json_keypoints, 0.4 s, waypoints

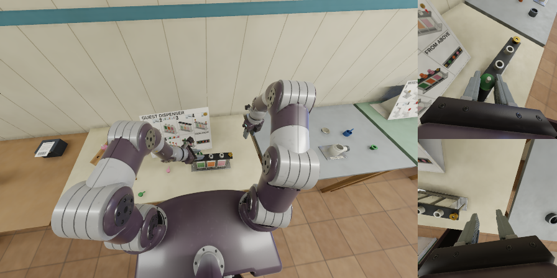R 451 -301 1067, 0 0 -100, 33 -95 0, 38. L 396 -10 1004, 29 -65 -71, -91 -41 0, 32. Base. Camera 14 -11 1710, 56 -8 -82, -14 -99 0
{"right": {"points": [450.9, -301.3, 1187.4, 441.2, -273.7, 1067.4, 460.3, -328.8, 1067.3]}, "left": {"points": [361.5, 67.3, 1088.6, 372.2, -21.0, 1004.0, 419.6, 0.1, 1003.8]}, "base": [0.0, 0.0, 0.000]}

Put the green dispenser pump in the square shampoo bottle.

{"right": {"points": [451.3, -301.6, 1187.3, 441.0, -273.9, 1067.5, 460.2, -328.8, 1067.2]}, "left": {"points": [359.2, 66.9, 1085.8, 375.8, -18.8, 1000.8, 414.0, -1.2, 1000.9]}, "base": [0.0, -0.3, 0.000]}
